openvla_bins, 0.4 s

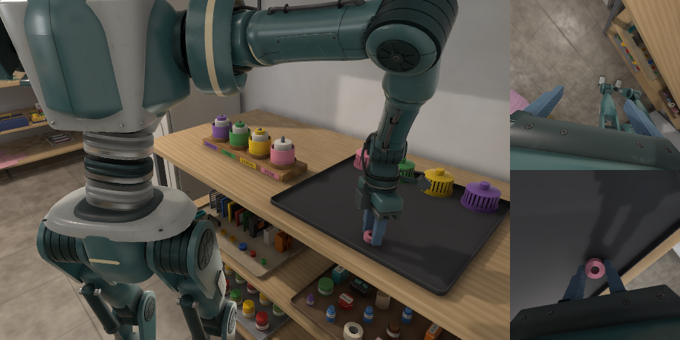R 262 143 758, 2 90 45, 13 44 -89, 33. L -504 -212 986, 2 89 45, 99 6 -16, 110. Base. Camera 502, -2 -89 -45

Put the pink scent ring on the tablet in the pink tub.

104 77 158 128 128 128 63 128 128 128 128 128 128 255 128 128 128
